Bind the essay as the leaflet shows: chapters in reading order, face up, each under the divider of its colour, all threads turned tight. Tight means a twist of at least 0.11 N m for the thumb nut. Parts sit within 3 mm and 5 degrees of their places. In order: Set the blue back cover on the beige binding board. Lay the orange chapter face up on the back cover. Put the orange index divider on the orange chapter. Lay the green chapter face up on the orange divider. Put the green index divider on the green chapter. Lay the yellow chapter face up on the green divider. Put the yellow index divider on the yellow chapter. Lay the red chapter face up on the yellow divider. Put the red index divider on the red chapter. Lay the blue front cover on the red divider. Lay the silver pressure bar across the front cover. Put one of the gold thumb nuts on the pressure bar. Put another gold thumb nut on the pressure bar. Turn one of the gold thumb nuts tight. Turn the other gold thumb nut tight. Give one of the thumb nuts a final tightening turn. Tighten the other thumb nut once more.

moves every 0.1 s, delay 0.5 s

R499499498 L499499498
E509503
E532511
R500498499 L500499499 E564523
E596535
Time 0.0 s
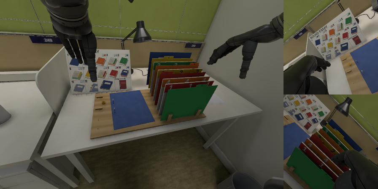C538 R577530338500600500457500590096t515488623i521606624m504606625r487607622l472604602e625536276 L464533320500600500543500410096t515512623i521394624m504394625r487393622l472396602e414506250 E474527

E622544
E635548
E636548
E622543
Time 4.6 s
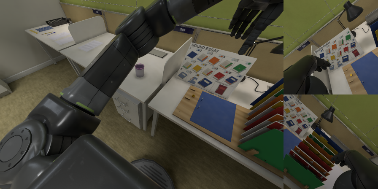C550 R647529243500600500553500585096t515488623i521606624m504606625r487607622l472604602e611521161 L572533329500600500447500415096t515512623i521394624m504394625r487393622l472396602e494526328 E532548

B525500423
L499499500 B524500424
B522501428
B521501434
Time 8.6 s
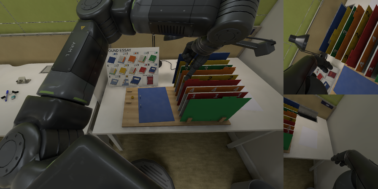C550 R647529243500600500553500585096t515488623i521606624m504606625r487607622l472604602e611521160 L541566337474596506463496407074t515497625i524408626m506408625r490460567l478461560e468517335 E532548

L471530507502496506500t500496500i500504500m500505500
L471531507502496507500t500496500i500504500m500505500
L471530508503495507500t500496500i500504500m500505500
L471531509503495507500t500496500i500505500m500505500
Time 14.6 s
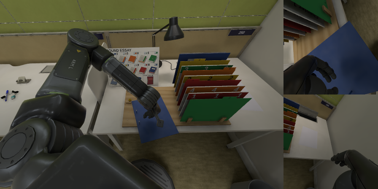C550 R647529243500600500553500585096t515488623i521606624m504606625r487607622l472604602e612521160 L508632320453588504415456473016t515469624i524438625m506437625r490460566l479461560e447541343 E532548

L519512473502528513500e550523483
L504511473506524516500e542533482
L492510475510520517500e534535482
L488507479511517515500e532524480
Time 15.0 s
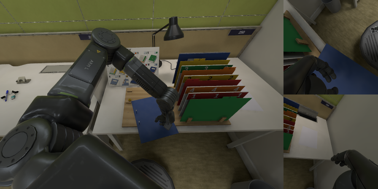C550 R647530243500600500553500585096t515488623i521606624m504606625r487607622l472604602e611521160 L524636312449584518417446515016t515469624i524438625m506437625r490460566l479461560e474543340 E532548

L489505483509513512500e526517482
L493503490506507507500e516511488
hold
hold
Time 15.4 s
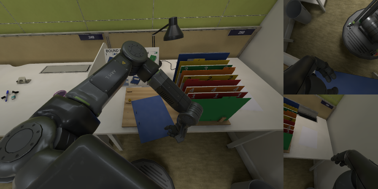C550 R647530243500600500553500585096t515488623i521606624m504606625r487607622l472604602e611521160 L530641302443570542443429540016t515469624i524438625m506437625r490460566l479461560e492555333 E532548

hold
L495502497502504502500e502509497
L492504493504507503500m500501500e503517495
L490508491504509504500e504522493
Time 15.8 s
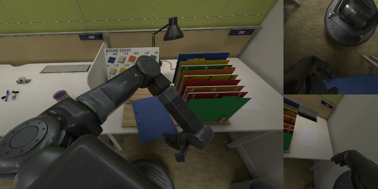C550 R647529243500600500553500585096t515488623i521606624m504606625r487607622l472604602e611521161 L527643296441556559461417539016t515469624i524438625m506437625r490460566l479461560e499560329 E532548

L490511493504509504500e503524492
L492514498504506503500e499526493
L495515502503503502500t500499500m500501500e496524495
L496512507503501502500i500501500e496516497
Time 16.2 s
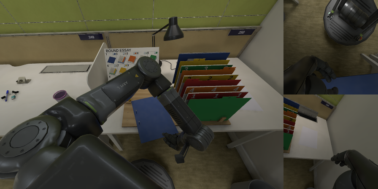C550 R647529243500600500553500585096t515488623i521606624m504606625r487607622l472604602e611521160 L526643296442553562464416539016t515469624i524438625m506437625r490460566l479461560e500563328 E532548

L496508511502501502500
L496504513502500501500
L496502512
L497501511501500500500
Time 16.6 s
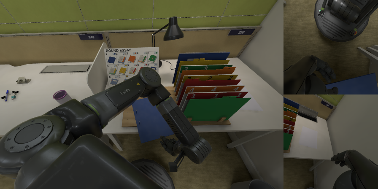C550 R647529243500600500553500585096t515488623i521606624m504606625r487607622l472604602e611521161 L523649294447546571472411537016t515469624i524438625m506438625r490460566l479461560e499573325 E532548

L498500509
hold
L499500502
hold
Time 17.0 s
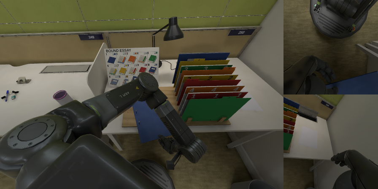C550 R647529243500600500553500585096t515488623i521606624m504606625r487607622l472604602e611521161 L521651298446543572474410535014t515468624i524439625m506439625r490460566l479461560e497575326 E532548

Lt500495500i500505500m500505500
L499499500
Lt500495500i500505500m500506500
Lt500495500i500505500m500506500
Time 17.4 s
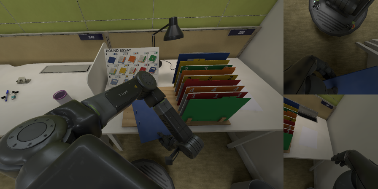C550 R647529243500600500553500585096t515488623i521606624m504606625r487607622l472604602e611521161 L521652301446543572474410534014t515468624i524439625m506439625r490460566l479461560e496575327 E532548

Lt500501500i500505500m500506500
Lt500499500m500502500
Lt501490496i499503498m500504497r500500499l500500499
Lt502480493i498506497m499507495r500500497l501500497
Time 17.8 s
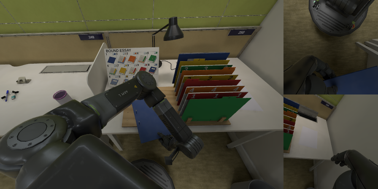C550 R647529243500600500553500585096t515488623i521606624m504606625r487607622l472604602e611521161 L521652301446543572474410534005t515464625i524443625m506444626r490460566l479461560e496575327 E532548

Lt503476490i497509496m499510494
Li498509496r500500497l501499497
L500500500500500500500r500500497l501500497
Ll500500498
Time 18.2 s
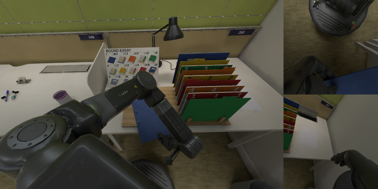C550 R647529243500600500553500585096t515488623i521606624m504606625r487607622l472604602e611521161 L521652301446543572474410534001t515463625i524447626m507447626r490460566l479461560e496575327 E532548

Lr500500497l500500498
L499493499498500500500
L500481498496501500500r500499497l500499498
L500468498493501501500
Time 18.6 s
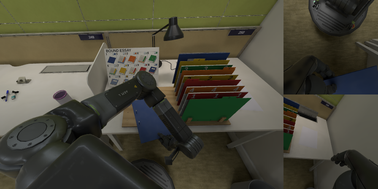C550 R647529243500600500553500585096t515488623i521606624m504606625r487607622l472604602e611521161 L521652301446542573475409534000t515461624i524447625m507447625r490460561l479460555e496575327 E532548

L501459497491500501500
L502455503490497500500t502480492m498511494r499499498l500499498
L503453512489494500500
L504452526489488499500
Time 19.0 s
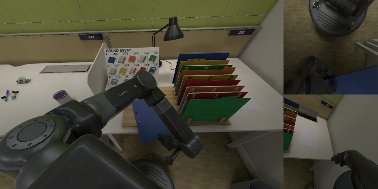C550 R647529243500600500553500585096t515488623i521606624m504606625r487607622l472604602e611521160 L521647301446545571475411538000t515460624i524447625m507447625r490459558l479460553e495573328 E532548

L505453540489482498500r500498499e468473518
L506453551488478497500
L506454556488476497500
L503455556488474497500t506478491
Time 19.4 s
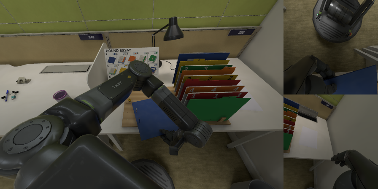C550 R647529243500600500553500585096t515488623i521606624m504606625r487607622l472604602e611521161 L522630302444554563473417548000t514460624i524447625m505447625r490458556l478459551e489563334 E532548

L498457553489471496500
L493459547490469494500
L488459543490466492500e469487505
L485463536491464492500t509479492m500513493e464488503
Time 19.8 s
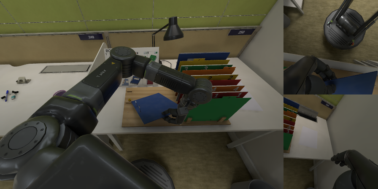C550 R647529243500600500553500585096t515488623i521606624m504606625r487607622l472604602e611521160 L525610320433566535455427552000t512461624i523448624m505447625r490457556l478459550e474553341 E532548

L485467531493463492500
L488476524495463493500
L492486518497462496500i499502500m501518490
L494494513499462498500
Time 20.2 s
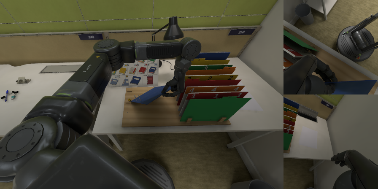C550 R647529243500600500553500585096t515488623i521606624m504606625r487607622l472604602e611521160 L523593339435576495428441537000t510460623i523449624m505446626r490456556l478459550e462547343 E532548

L496497510500463499500e471498497
L496499510500463499500e472496496
L496502510500463500500t507482492i500502499m498518489
L495506510499463502500
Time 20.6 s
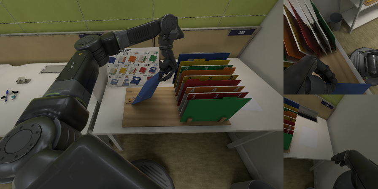C550 R647530243500600500553500585096t515488623i521606624m504606625r487607622l472604602e611522160 L520582349461581456413452491000t513458623i522452623m505444627r490456556l478459550e447546343 E532548

L495511511497464503500
L494514512496465503500
L494515512496466504500i499501499m497519488
L494518514495467505500e493501498
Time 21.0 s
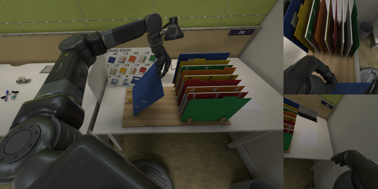C550 R647529243500600500553500585096t515488623i521606624m504606625r487607622l472604602e611521160 L519583353486581443426453451000t513458623i522453623m507444627r490456556l478459550e435545341 E532548

L494523517494470505500e497502499
L494530522492474505500e503506501
L493539526490480506500
L493546529489484506500t508482493i500501500
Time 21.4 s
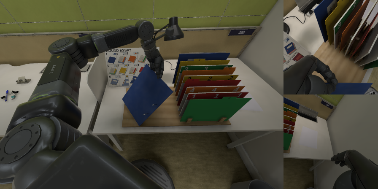C550 R647529243500600500553500585096t515488623i521606624m504606625r487607622l472604602e611521160 L518589358517577439467446422000t513458623i522452623m506445627r490456556l478459550e428547340 E532548

L494548529490487505500
L495547526490491505500
L496546520491494505500
L498544515492496505500
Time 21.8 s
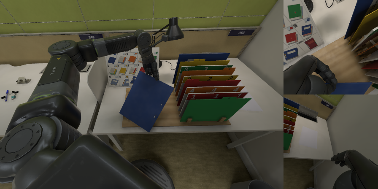C550 R647530243500600500553500585096t515488623i521606624m504606625r487607622l472604602e612522160 L516604368533572438499435424000t513457623i522452623m505445627r490456556l478459550e430550340 E532548

L499542512493497504500t506484493m500520487e534520501
L500538509494498504500e535518499
L499533507496499504500e532518497
L499526504497500503500e528516496
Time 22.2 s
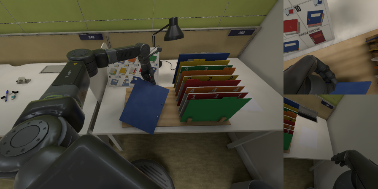C550 R647530243500600500553500585096t515488623i521606624m504606625r487607622l472604602e611522160 L515622377536565433512426434000t514457623i523451624m505445627r490456556l478459550e440559342 E532548

L499519502498500503500
L499511501
L499504500
hold
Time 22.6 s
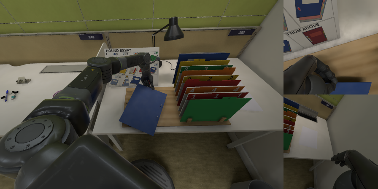C550 R647530243500600500553500585096t515488623i521606624m504606625r487607622l472604602e611521160 L514640381534560427518420443000t514456623i523450624m505445626r490456556l478459550e455568341 E532548

hold
L499498500502499501500t504488495m500515491
L499498501504499502500t501496499i500501500m500505498
L499498502506500503500t500501500i500499500m501500500
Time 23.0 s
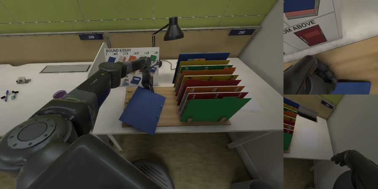C550 R647530243500600500553500585096t515488623i521606624m504606625r487607622l472604602e611521160 L514644382533559427520420444000t514456623i523450624m505446626r490456556l478459550e461571340 E532548

L498498503508500503500t501501500i500498500m501499500
L498498505508499503500t501502500i500497500m500500499
L497499507509499503500t501502500i500497500m500499498
L496499510510500504500t501506500i500494500m500497498r500501501l500501501
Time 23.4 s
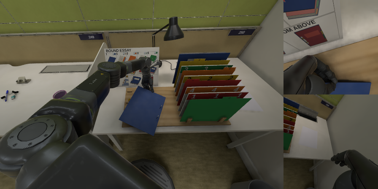C550 R647530243500600500553500585096t515488623i521606624m504606625r487607622l472604602e611521160 L515644382532563429522422441000t513457623i523450624m504445627r490456556l478459550e459570341 E532548

L496499511510500505500t501508501i500494501m501497498r500500503l500501503
L496498513511499505500i501495501m501498498r500501504l501502506
L496496512511499504500t501503501i501497501r500502507
L497485506512500505500m501501499
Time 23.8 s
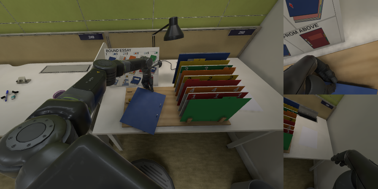C550 R647530243500600500553500585096t515488623i521606624m504606625r487607622l472604602e611521160 L514644385529573438526432432001t514460623i523447624m505441627r490456556l478459550e455568342 E532548

L499473497513500505500t500501500i500498500r500501502l500500502e484474504
L500460486516501506500m500501501r500500502l500500502e478465503
L499452478517503507500t500501500m500500501e475464500
L497445468516507506500l500500502e474464498
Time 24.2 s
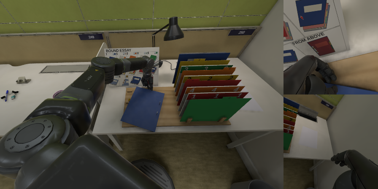C550 R647530243500600500553500585096t515488623i521606624m504606625r487607622l472604602e611521160 L512644390525582449530443423012t515467624i524441625m506438625r490458561l479461556e454565342 E532548

L495442461514510506500t500501500i500499500m500499500r500501501e473465495
L494439456514511506500r500501501e477467494
L494439455513512505500e480468492
L495439457511513505500
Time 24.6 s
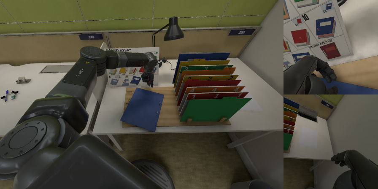C550 R647530243500600500553500585096t515488623i521606624m504606625r487607622l472604602e611521160 L512626385515595472532469411013t515467624i524439625m506439625r490459565l479461558e445552343 E532548

L500435462509514504500
L506435469506517503500e495470491
L513432477503520502500e499468490
L518431483501521502500
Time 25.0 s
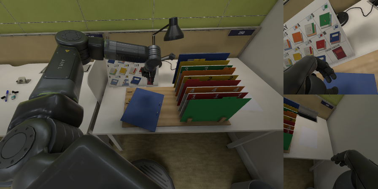C550 R647529243500600500553500585096t515488623i521606624m504606625r487607622l472604602e611521160 L510604369506599489520488403015t515468624i524438625m506438625r490460566l478461559e434537340 E532548

L520433487500521501500
L518441490499519500500
L513454492499515500500
L507473496500509500500
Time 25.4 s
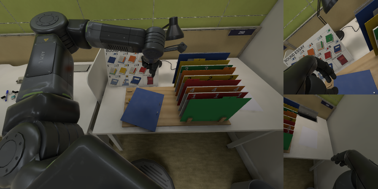C550 R647529243500600500553500585096t515488623i521606624m504606625r487607622l472604602e611521160 L513573356501600500493500400015t515468624i524438625m506438625r490460566l478461559e431525337 E532548

hold
hold
hold
L499500500
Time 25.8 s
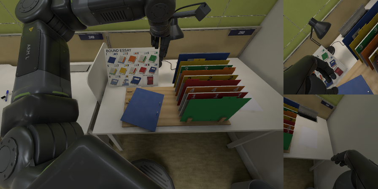C550 R647530243500600500553500585096t515488623i521606624m504606625r487607622l472604602e611521160 L520550351500600500468500405015t515468624i524438625m506438625r490460566l478461559e434517334 E532548

E498499
E482493
E456482
E433473
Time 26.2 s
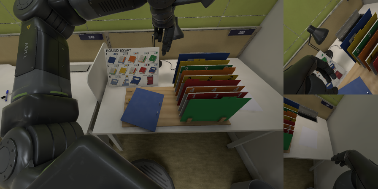C550 R647529243500600500553500585096t515488623i521606624m504606625r487607622l472604602e611521160 L521549351500600500467500406015t515468624i524438625m506438625r490460566l478461559e434516334 E532548

E428471
E445478
hold
hold
hold
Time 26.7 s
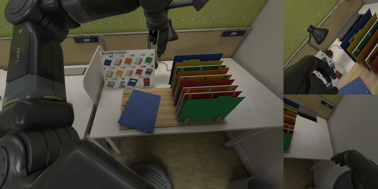C546 R644531264500600500540500592096t515488623i521606624m504606625r487607622l472604602e620523177 L502550352500600500481500402015t515468624i524438625m506438625r490460566l478461559e420517322 E524544

hold
hold
hold
hold
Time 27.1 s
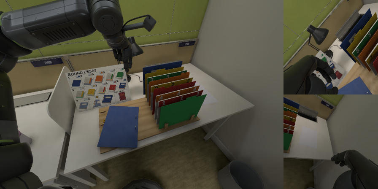C542 R635532289500600500522500598096t515488623i521606624m504606625r487607622l472604602e628524199 L479552350500600500500500400015t515468624i524438625m506438625r490460566l478461559e404519305 E513540

B502496503
B505488511
B510478520
B515468529
B520459537
B523452544
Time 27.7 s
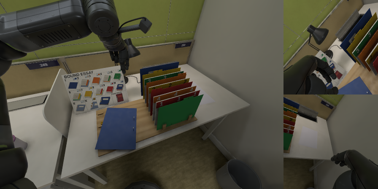C542 R635532290500600500521500598096t515488623i521606624m504606625r487607622l472604602e628524199 L479552350500600500500500400015t515468624i524438625m506438625r490460566l478461559e404519305 E513540

B526448548
B527445551
B527445551
B527446550
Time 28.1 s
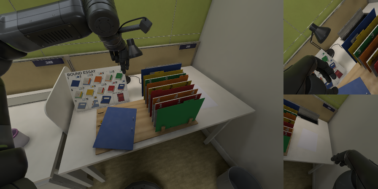C542 R635532290500600500521500598096t515488623i521606624m504606625r487607622l472604602e626524198 L479552350500600500500500400015t515468624i524438625m506438625r490460566l478461559e403519306 E513540

B525450546
B522455541
B518462536
B514471527
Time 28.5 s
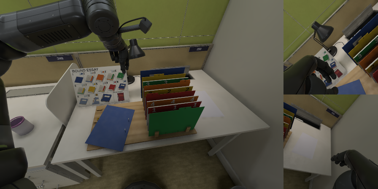C542 R635532290500600500521500598096t515488623i521606624m504606625r487607622l472604602e628524200 L479552350500600500500500400015t515468624i524438625m506438625r490460566l478461559e403519305 E513540

L496499499 B509481517
B504491508
hold
hold
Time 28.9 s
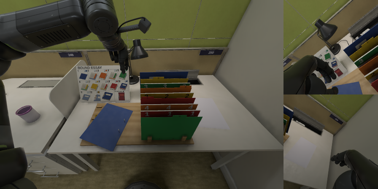C542 R634533290500600500521500598096t515488623i521606624m504606625r487607622l472604602e624524198 L478552350499600500500500400015t515468624i524438625m506438625r490460566l478461559e400519305 E513540

hold
hold
hold
hold
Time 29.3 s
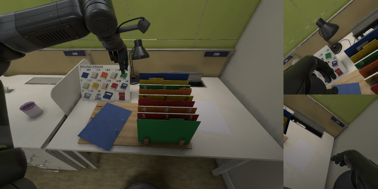C542 R633532290500600500521500598096t515488623i521606624m504606625r487607622l472604602e627523199 L478552350500600500500500400015t515468624i524438625m506438625r490460566l478461559e401519304 E513540

hold
hold
R498499500
R499503500 L500503500e501510505
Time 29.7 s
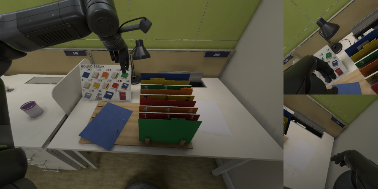C542 R635532290500600500521500598096t515488623i521606624m504606625r487607622l472604602e628524200 L479552350500600500500500400015t515468624i524438625m506438625r490460566l478461559e403519305 E513540

R500509501e501511502 L500510501e503525512
R500517502e501518503 L500519502e503538515
R499523502499500500500e502525504 L499524502499500500500e503544516
R499527502e504532505 L499528502e504547516
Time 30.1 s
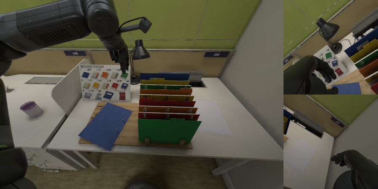C542 R635532290500600500521500598096t515488623i521606624m504606625r487607622l472604602e628524200 L479552350500600500500500400015t515468624i524438625m506438625r490460566l478461559e403519305 E513540

R499525501e504531505 L499526501e504542514
R499522501e503528504 L499523500e504536512
R498519500e502525504 L499520500e504532511
R498518500e502525505 L499519500e504531511
